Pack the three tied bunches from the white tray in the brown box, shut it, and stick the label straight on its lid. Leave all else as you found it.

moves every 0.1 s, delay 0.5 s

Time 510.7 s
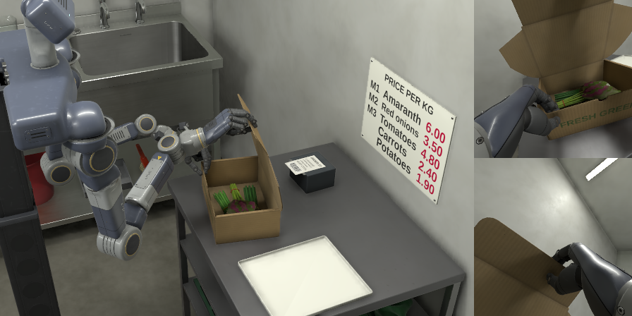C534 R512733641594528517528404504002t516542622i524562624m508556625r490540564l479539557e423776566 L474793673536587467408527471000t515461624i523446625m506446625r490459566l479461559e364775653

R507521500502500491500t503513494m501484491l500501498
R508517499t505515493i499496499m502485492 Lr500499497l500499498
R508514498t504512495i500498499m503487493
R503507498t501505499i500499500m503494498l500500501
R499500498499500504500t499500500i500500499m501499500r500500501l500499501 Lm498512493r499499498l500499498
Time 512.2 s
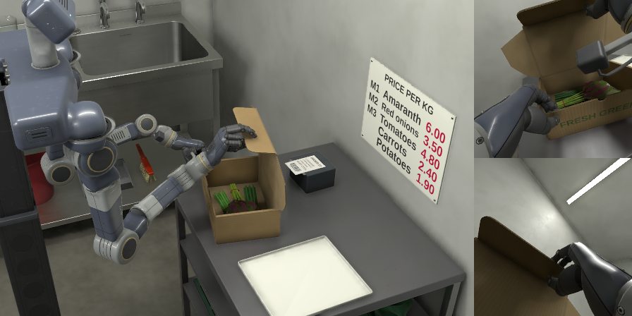C534 R513741641598504517504400501013t513535623i523564624m501563625r491541559l479539553e422776564 L474793673535587467408527472000t515460624i523447625m507447625r490458556l478459551e364775653

R485499475513498511500r499501501 L504470508493495498500t500519500i500485500m499483500r500501506l501501503
R494505471514498511500r500501501 L508471516491493497500t500517500i501483500m499483500r500501505l501501506
R498507468514499511500r500500501 L512476521490492497500
R498508467514499511500 L514482524490492497500m500495500r500499504
R499509468514498511500 L515484526490492497500l500500502
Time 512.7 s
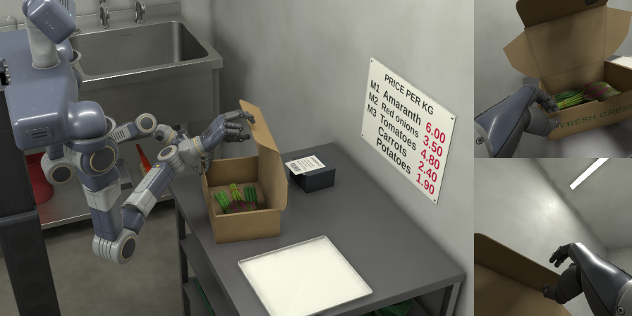C534 R510733640597517520518402495046t515517624i523579625m505577625r491539564l479539558e421776564 L474792673536587467408527471004t515463624i524444625m507444625r490459556l478459551e364775653

R500509469513498511500 L515483526490492497500r500499503
R502510469513498511500 L515483526490492496500r500500502l500500501
R505511470514498511500 L514484525490492496500l501500501
R508512472514499512500 L514484525490491497500
R510513473513499512500 L515484525490491497500
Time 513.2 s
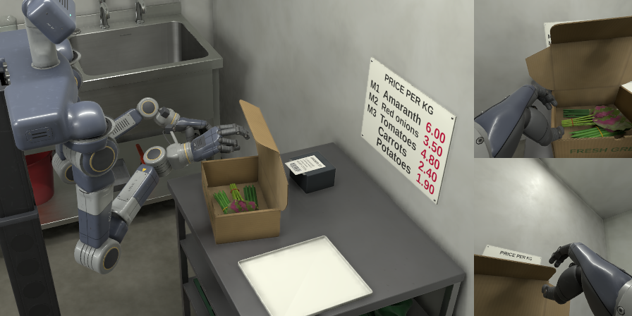C534 R504736624590532530541414469045t515517624i524577625m506577625r490540566l479539559e410776555 L480776681546578458415525454044t515483624i524424625m506424625r490460562l478460557e373776657

R514515475513498511500 L515484525491492497500
R517516476513498511500 L515484525491492497500
R520517477514498512500 L516485524490492496500
R522517478514498512500 L518486521490491496500
R524516481514499511500 L524489517489491497500
